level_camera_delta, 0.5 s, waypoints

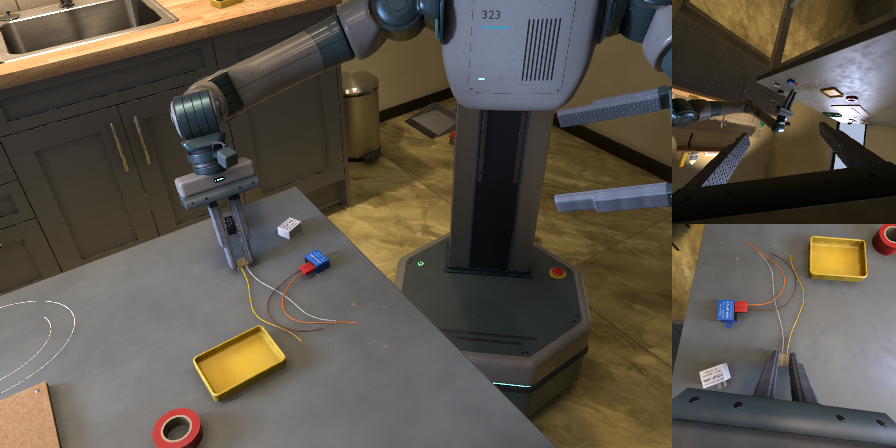R -219 662 796, 15 95 -28, -89 0 -46, 19. L 265 408 651, -88 32 35, -24 34 -91, 128. Camera 679, -5 60 80, 100 8 0

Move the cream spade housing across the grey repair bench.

R538479469500516500481 L500500500500500500500
